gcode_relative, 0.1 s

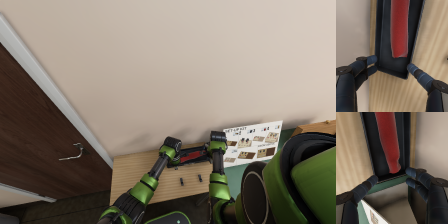R 422 -394 943, 38 -4 -92, 92 -11 38, 54, tips 0 -37 146, 12 35 147, -12 35 147. L 451 -169 942, 37 -13 -92, -92 8 -38, 59, tips 0 39 146, 12 -37 147, -12 -37 147. Base. Camera 109 -25 1828, 63 -19 -75, -29 -96 0

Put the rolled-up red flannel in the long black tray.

T1 G91 G1 X-9.3 Y0.9 Z5.4 A0.0 B-0.9 C0.1 S96.6
T1 M100 (thumb) 0.0 -4.3 0.1
T1 M100 (index) 0.0 4.1 0.2
T1 M100 (middle) 0.0 4.1 0.1
T2 G91 G1 X-8.7 Y1.7 Z5.7 A0.7 B-0.8 C0.2 S97.9
T2 M100 (thumb) 0.0 2.0 0.0
T2 M100 (index) 0.0 -2.0 0.2
T2 M100 (middle) 0.0 -1.8 0.2
